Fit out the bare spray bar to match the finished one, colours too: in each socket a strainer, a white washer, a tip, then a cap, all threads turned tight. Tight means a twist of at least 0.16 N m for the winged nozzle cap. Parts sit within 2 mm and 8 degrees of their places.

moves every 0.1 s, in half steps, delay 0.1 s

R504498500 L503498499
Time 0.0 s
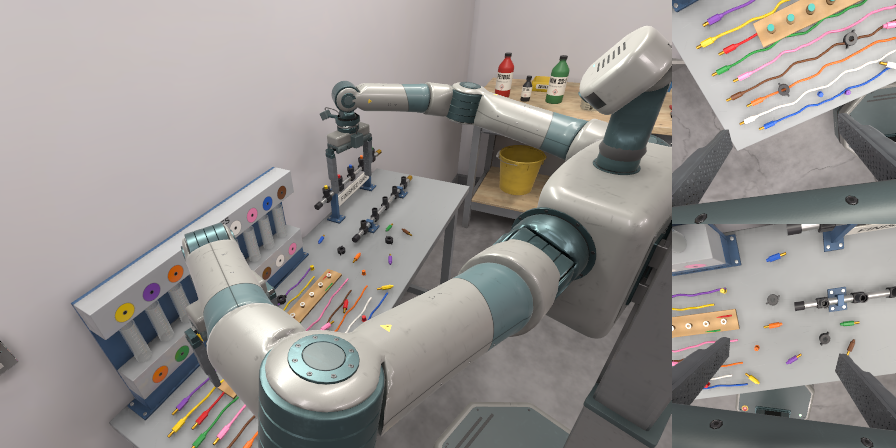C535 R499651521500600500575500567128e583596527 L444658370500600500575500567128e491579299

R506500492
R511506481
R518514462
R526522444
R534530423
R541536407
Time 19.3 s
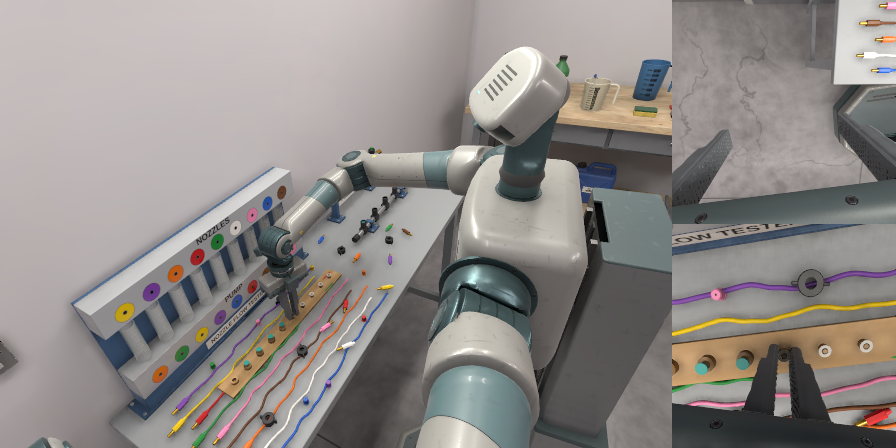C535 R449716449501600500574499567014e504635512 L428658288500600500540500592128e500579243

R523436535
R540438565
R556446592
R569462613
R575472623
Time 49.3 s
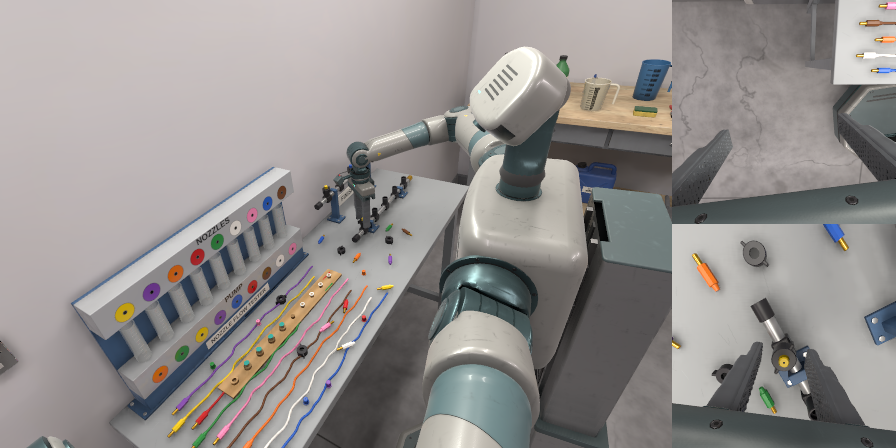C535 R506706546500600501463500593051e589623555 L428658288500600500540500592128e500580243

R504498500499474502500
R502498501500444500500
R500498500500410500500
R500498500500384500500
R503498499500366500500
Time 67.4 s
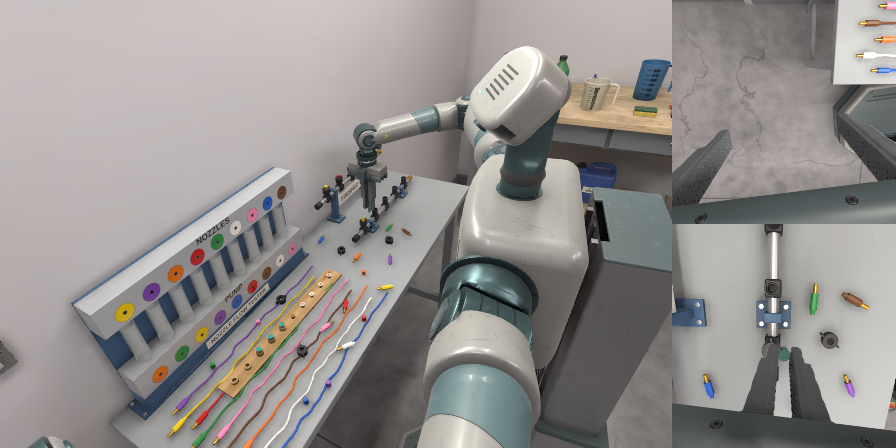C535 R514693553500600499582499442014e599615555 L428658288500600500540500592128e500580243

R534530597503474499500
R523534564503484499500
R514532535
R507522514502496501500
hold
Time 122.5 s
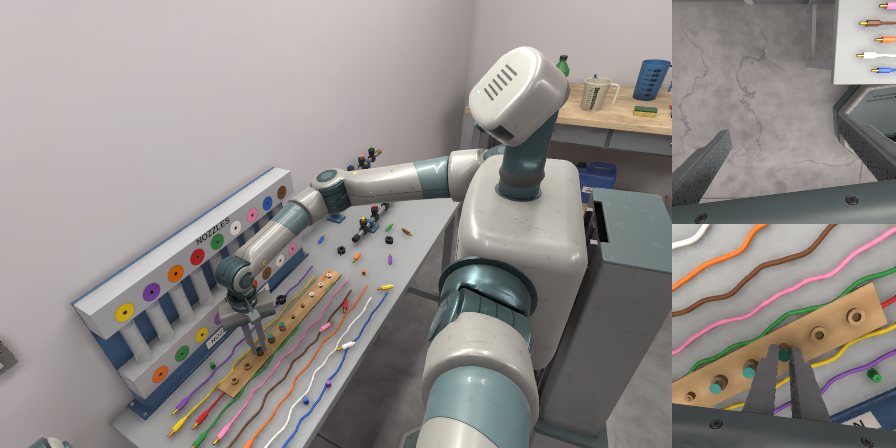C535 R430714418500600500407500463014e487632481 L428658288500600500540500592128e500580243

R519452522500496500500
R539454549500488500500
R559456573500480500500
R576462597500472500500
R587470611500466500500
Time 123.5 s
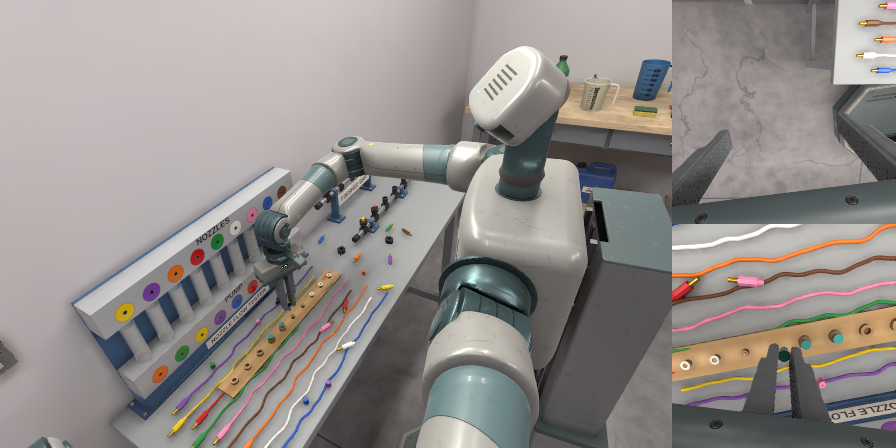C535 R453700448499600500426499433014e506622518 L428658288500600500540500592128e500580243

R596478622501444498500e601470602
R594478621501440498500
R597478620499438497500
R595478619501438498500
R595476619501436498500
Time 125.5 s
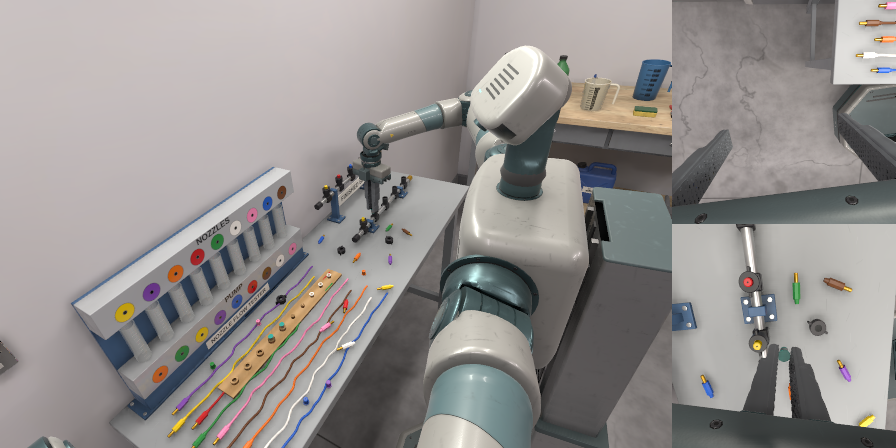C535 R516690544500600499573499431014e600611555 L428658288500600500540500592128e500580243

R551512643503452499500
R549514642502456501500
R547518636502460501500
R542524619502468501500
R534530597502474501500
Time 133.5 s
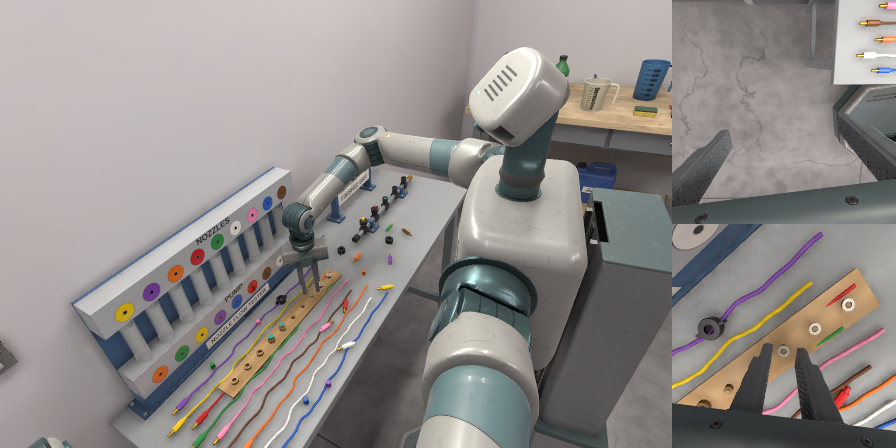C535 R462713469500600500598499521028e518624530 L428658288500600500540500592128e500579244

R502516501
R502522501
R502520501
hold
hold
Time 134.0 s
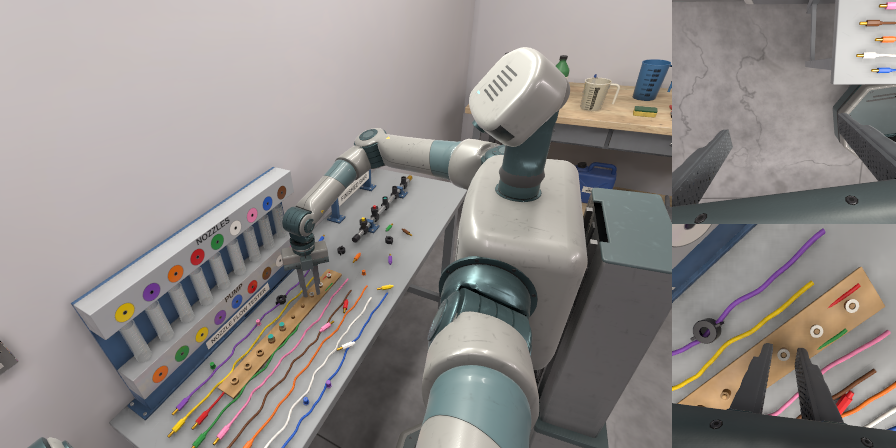C535 R462716469501600500598499521028e518626529 L428658288500600500540500592128e500580244

hold
R502500501499500502482
hold
hold
hold
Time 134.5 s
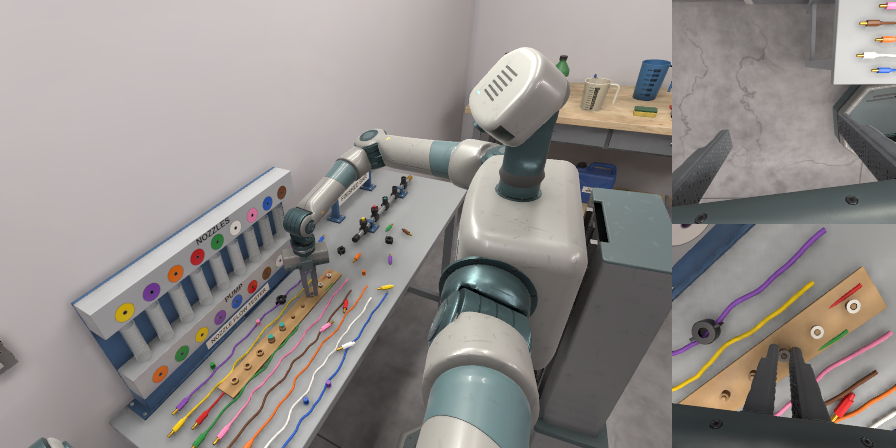C535 R462716469500600500598500521014e518627529 L428658288500600500540500592128e500579244

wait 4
R503500499
hold
hold
R503486499
R503472503
R510450516
R522438534
R540440565
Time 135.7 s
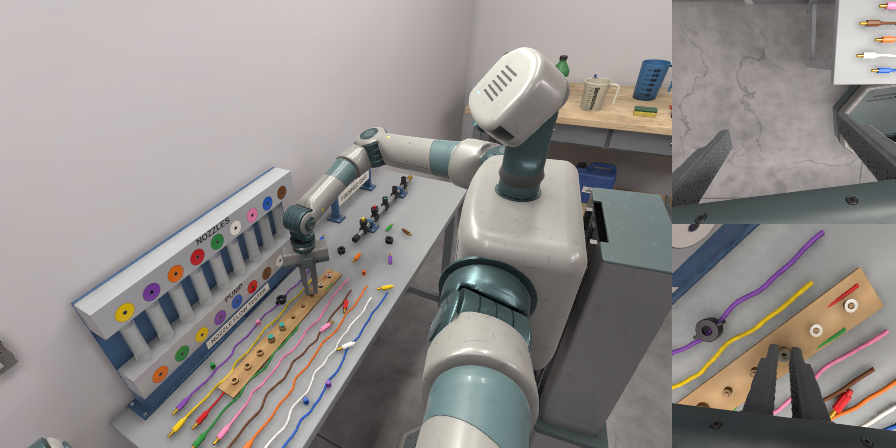C535 R462713469500600500598500521014e519625530 L427658288500600500540500592128e500580244

R556450592
R565462612e597468567
R572474620e607474565
R575482623e613478561
R576486626501500498500e619482557
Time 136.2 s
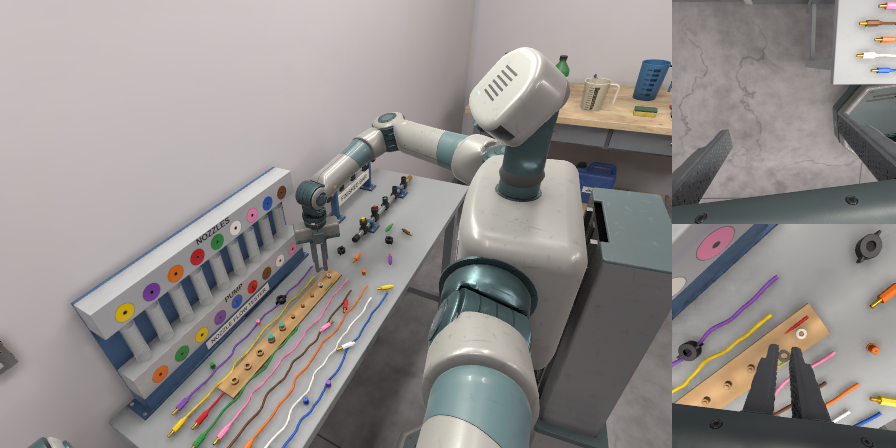C535 R473704488500600500598500521014e539617544 L428658288500600500540500592128e500579244

R576488626e620484551
R576486626
R576486626
R576486626
R576488626
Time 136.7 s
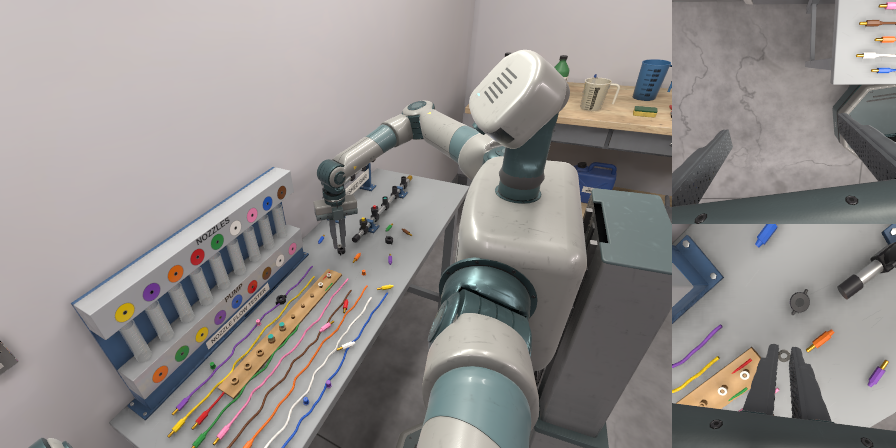C535 R486701510500600500598500521014e559615552 L428658288500600500540500592128e500580244

R576488626e611486518
R576486626
R575486628
R576488626
R576488626
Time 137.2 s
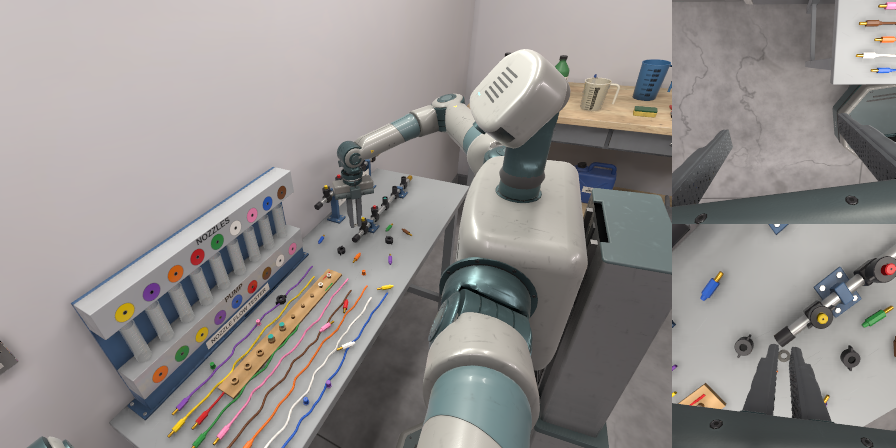C535 R502699537500600500598500521014e585613556 L428658288500600500540500592128e500580244

R576488626
R576486626
R576486626e569492494
R576486626e558492494
R575490623e549492494
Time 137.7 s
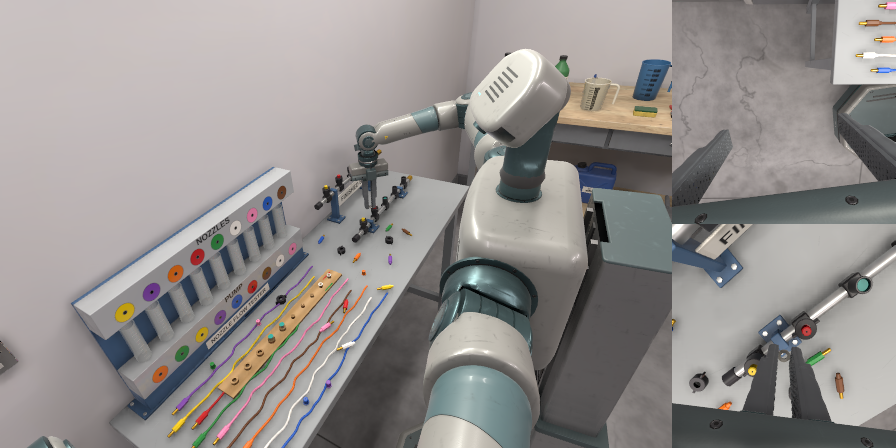C535 R516697562500600499598500521014e601612555 L428658288500600500540500592128e500580244

R571496617
R561504601
R550514583
R533522553
R518524528
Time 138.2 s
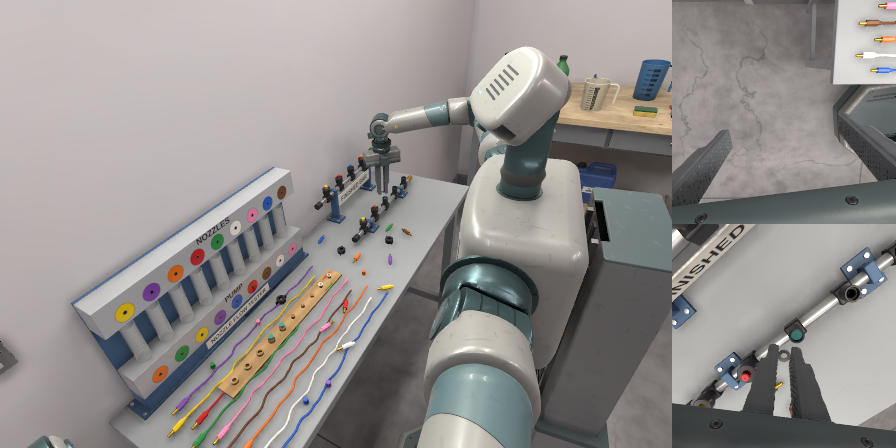C535 R528697583500600499598500521014e607613554 L428658288500600500540500592128e500580244

R508518510
hold
hold
hold
hold
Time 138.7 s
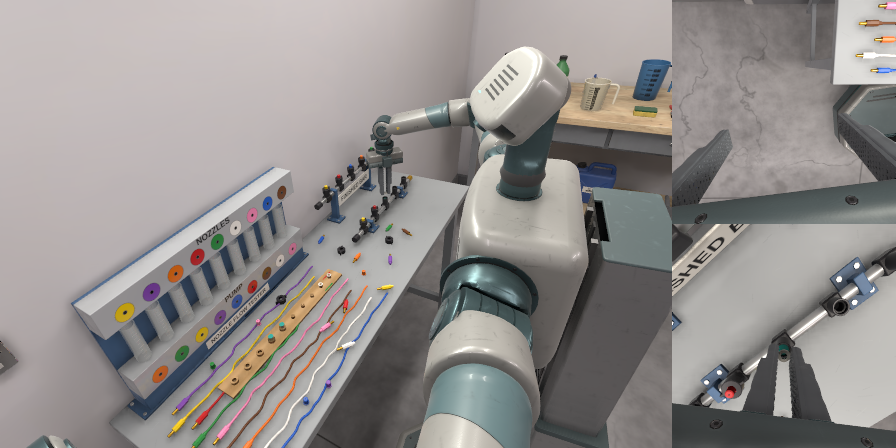C535 R530700585500600500598500521014e607613554 L428658288500600500540500592128e500580244

hold
R501498498
hold
R500498496
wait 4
R502504501
R502512501
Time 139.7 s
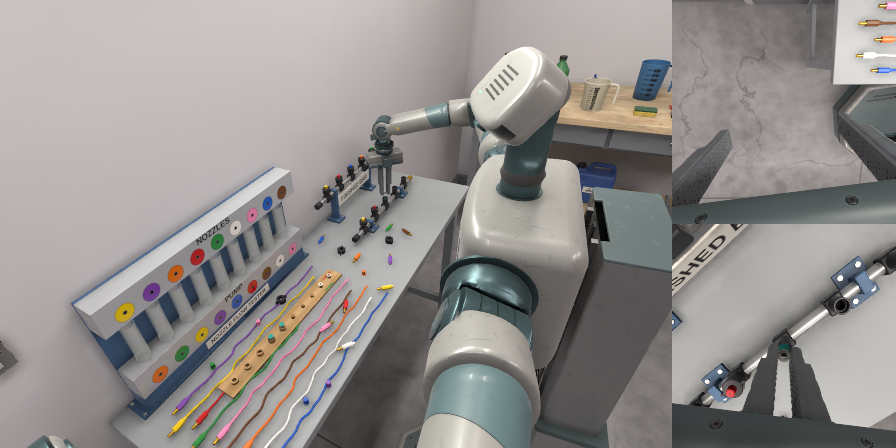C535 R530700585500600500598500521014e607613554 L428658288500600500540500592128e500580244

R502518501
R503520499
R503520499
R503516499
hold
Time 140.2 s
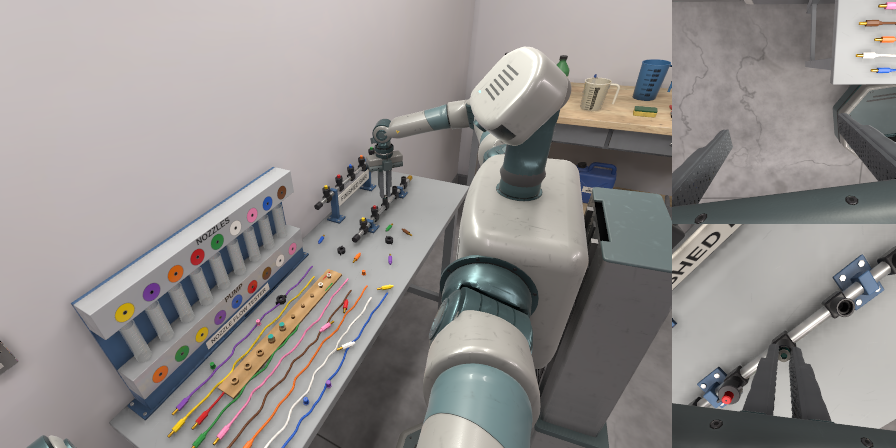C535 R530704585500600500598500521014e606614554 L428658288500600500540500592128e500580244

R501504498
hold
hold
R503500499500500500511
hold
hold
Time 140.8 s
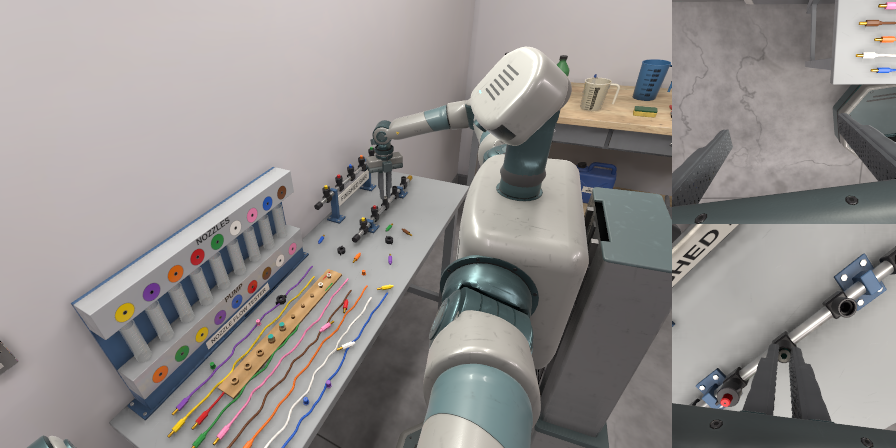C535 R530705585500600500598500521025e606614554 L428658288500600500540500592128e500580244

hold
hold
hold
R501482498
R498466490
R491450467
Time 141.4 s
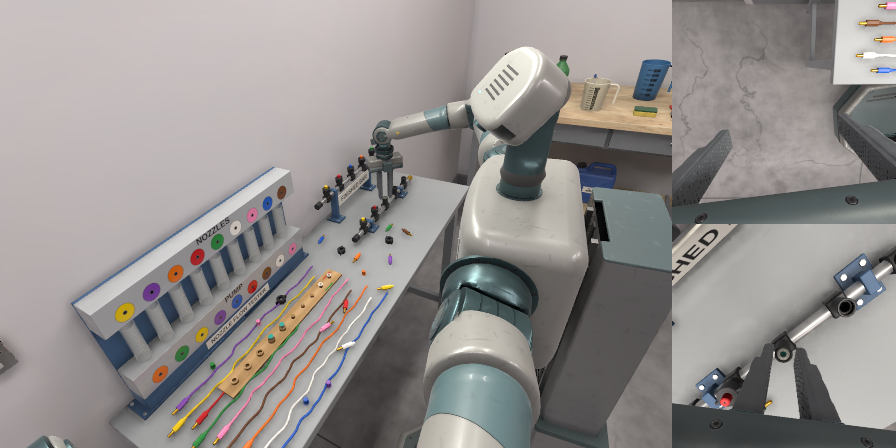C535 R530704585500600500598500521025e606614554 L428658288500600500540500592128e500580244

R480446438
R469456404
R463472379
R459486364
R456496358e468496507
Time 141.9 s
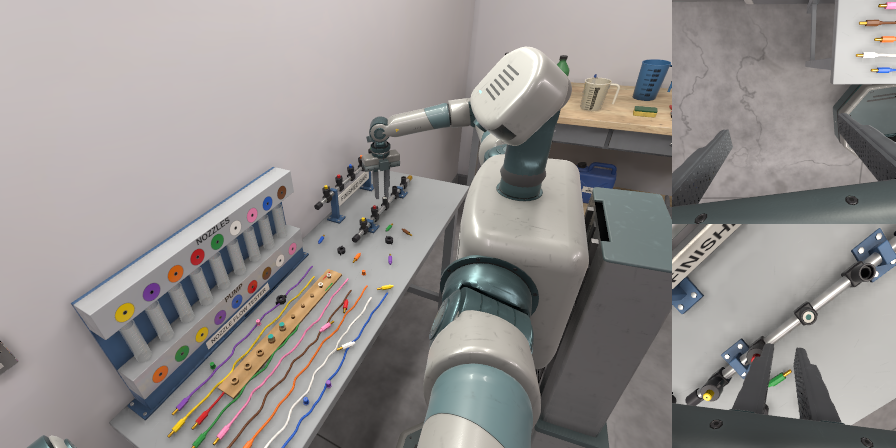C535 R525696570500600501598500521025e607613554 L428658288500600500540500592128e500580244

R455502355e457498507
R455504355e447496509
R455502354
R455502354
R455502354
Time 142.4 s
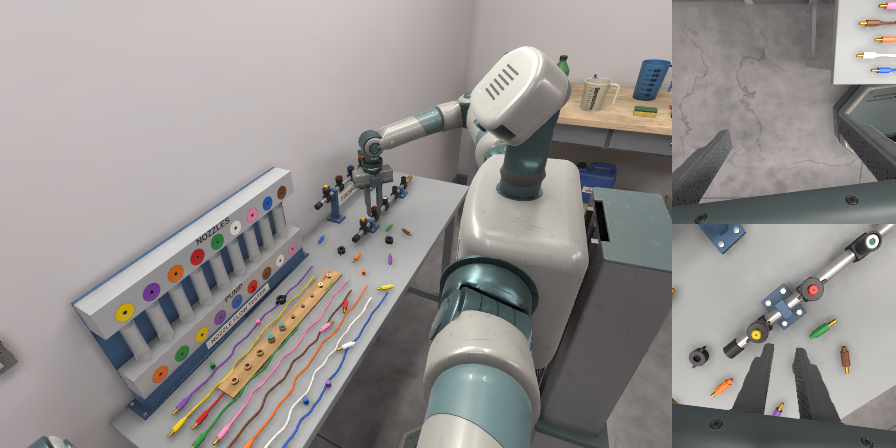C535 R515697542500600501598499521025e599612555 L428658288500600500540500592128e499580244

R457504354
R456504356e393502499
R456504356
R455504355
R455502355
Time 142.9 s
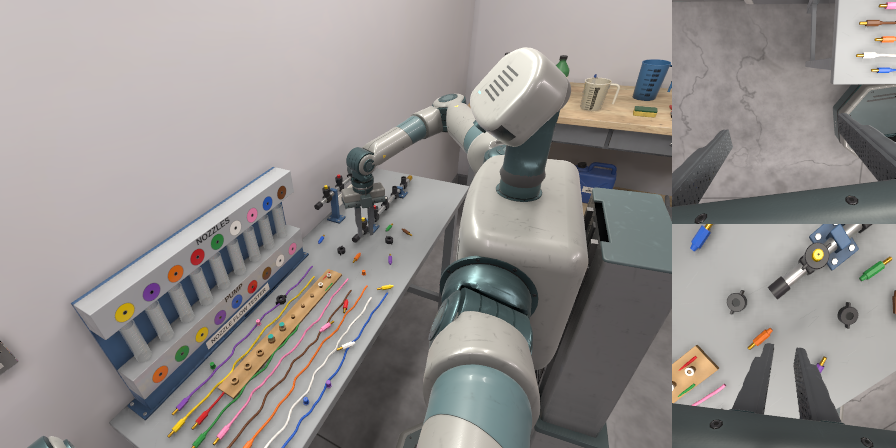C535 R505698511501600501598499520025e575613555 L428658288500600500540500592128e500580244

R455502354
R457502354
R457504354e354512454
R456504356e353510445
R456504356
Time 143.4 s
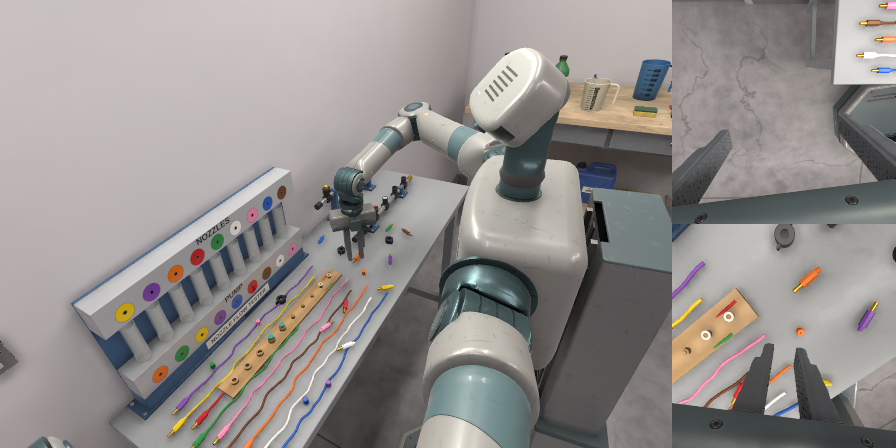C535 R497698485501600501598499520025e553616550 L428658288500600500540500592128e500580244

R456504356
R457504354
R456502356
R456502356e371516398
R456502356e377514390
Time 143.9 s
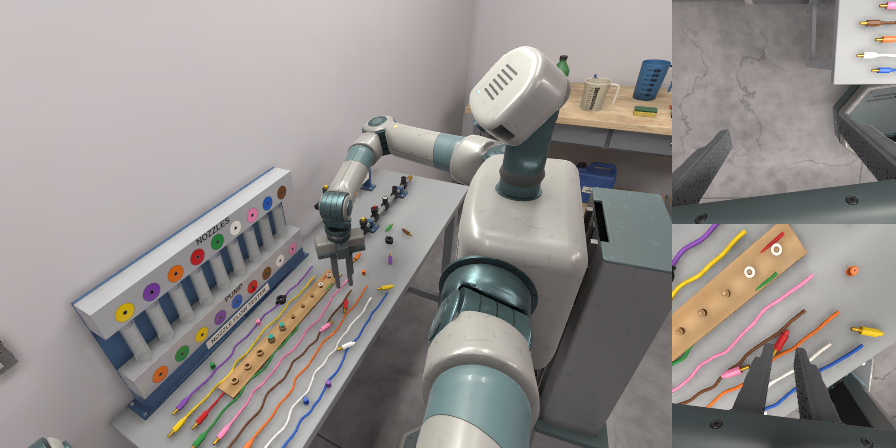C535 R487699457501600501598499521025e524619535 L428658288500600500540500592128e500579244

R456504356e385516383
R457504354e394518378
R456502356e402514373
R456502356
R456502356
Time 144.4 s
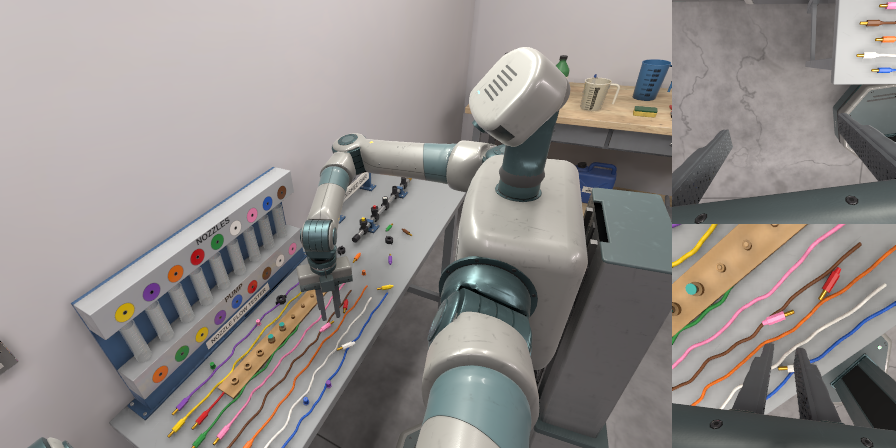C535 R477700426501600501598499521025e498622507 L428658288500600500540500592128e500579244

R456502356
R456502356
R456506356
R457516359
R460528367
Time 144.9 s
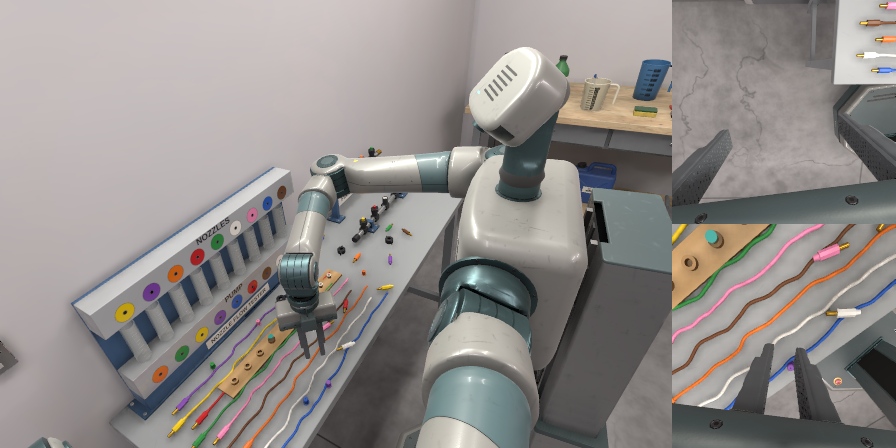C535 R468702398501600501598499521025e485625480 L428658288500600500540500592128e500579244

R469546395
R479556426
R490556460
R495544482
R500528496
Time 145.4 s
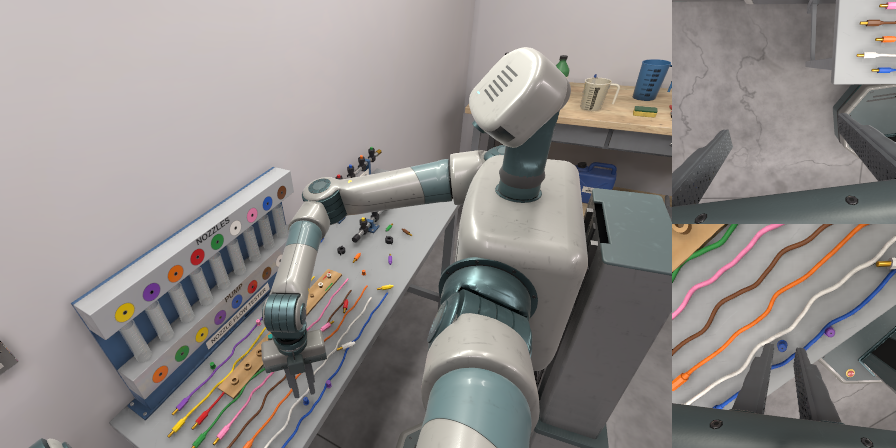C535 R463711383501600501598499521025e483630465 L428658288500600500540500592128e500579244

hold
R502504501
hold
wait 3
R503498503
hold
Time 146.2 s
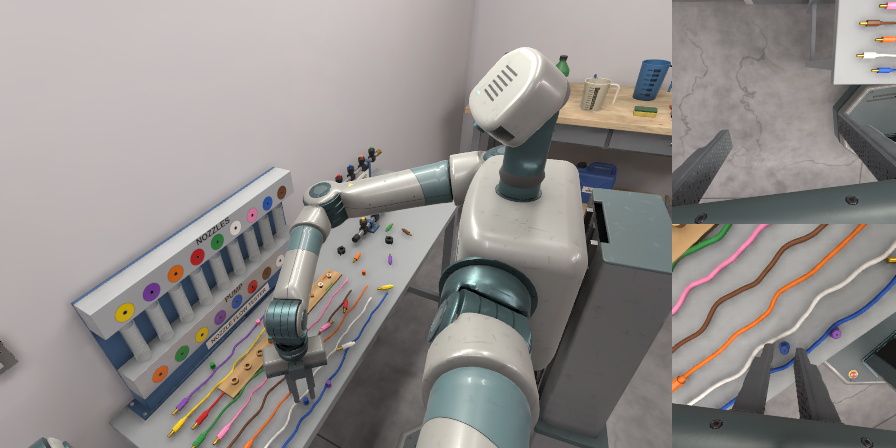C535 R463713383500600500598500521025e483633465 L428658288500600500540500592128e500579244

hold
hold
R503504503
R503512503
R504520502
R502522501
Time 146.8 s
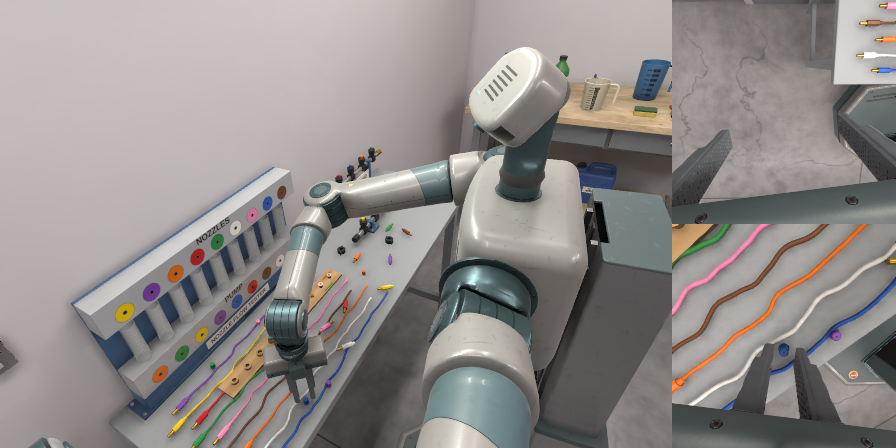C535 R463715383500600500598500521025e483634465 L428658288500600500540500592128e500579244

R502522501
R502520501
hold
hold
hold
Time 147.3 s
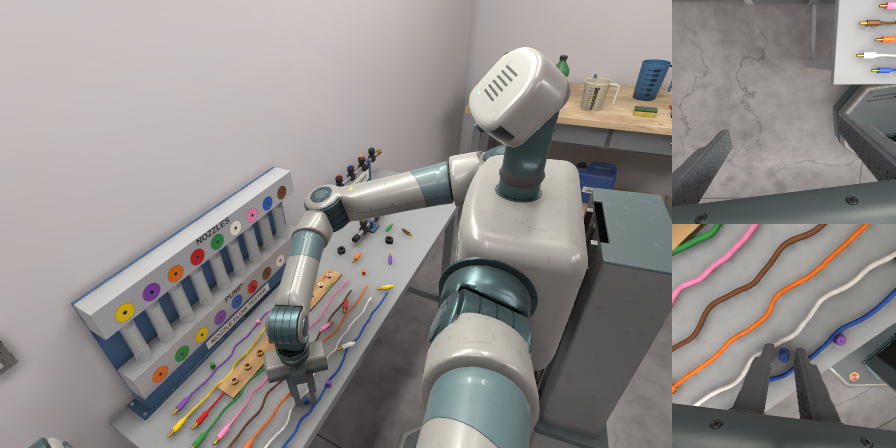C535 R463719383500600500598499521025e484636465 L428658288500600500540500592128e500579244

R504498502500500500483
hold
hold
R502498501
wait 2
R503484499
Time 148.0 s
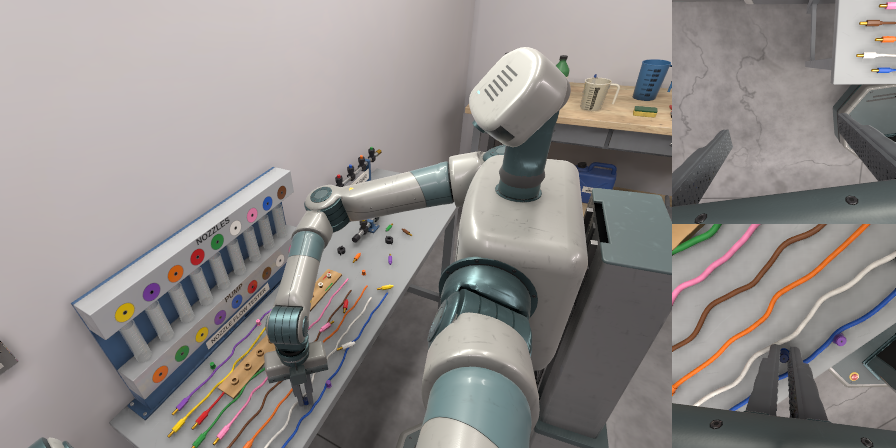C535 R463719383501600500598499521011e484636465 L428658288500600500540500592128e500579244

R504470502
R507448514
R513436535
R525436569
R535444600
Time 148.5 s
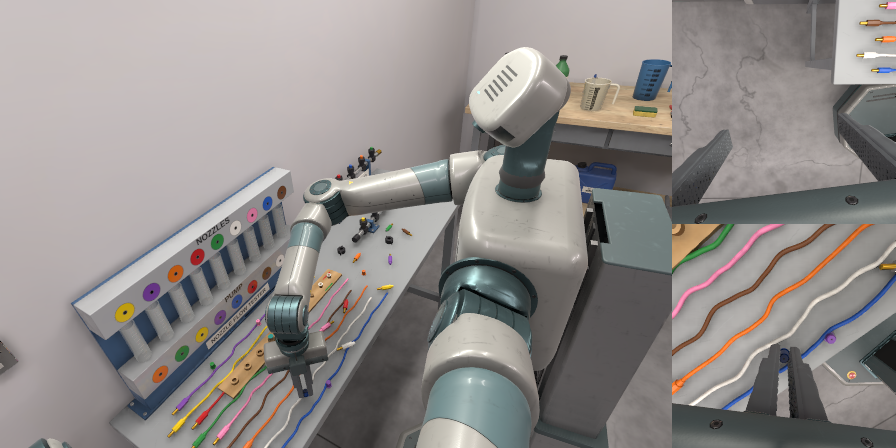C535 R464711386500600500598500521011e483632467 L428658288500600500540500592128e500579244

R544460624
R549474637
R551482643
R550486644
R552488645
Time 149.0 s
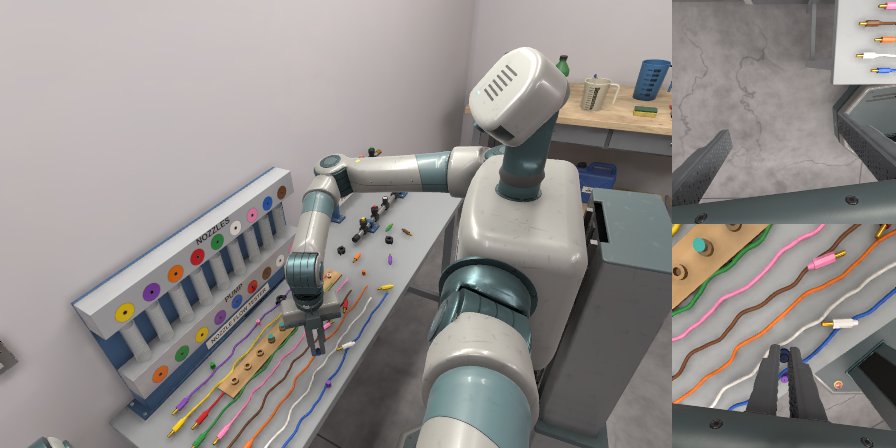C535 R473704413500600500598500521011e492626496 L428658288500600500540500592128e500579244

R552490645
R551490647e587480631
R551490647e594476625
R552490645e603478620
R552490645e612478616
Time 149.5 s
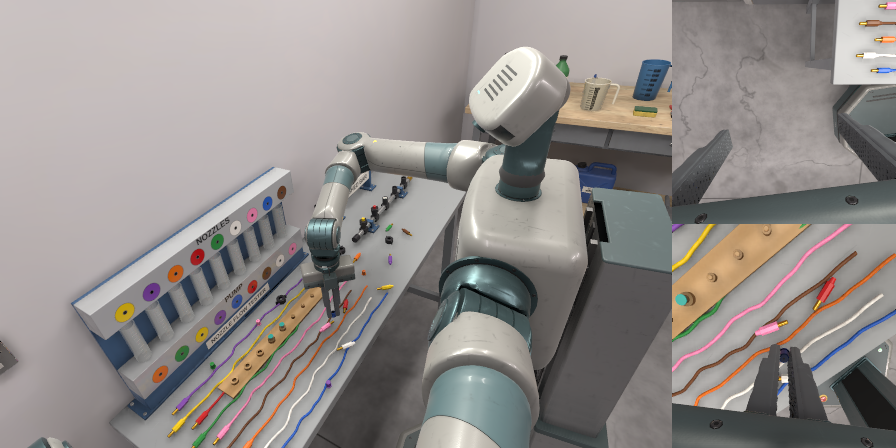C535 R481703439500600500598500521011e505623517 L428658288500600500540500592128e500579243

R550490644e620478611
R550490644e626476603
R552490645e634476595
R552490645e640480587
R552490645e645478578
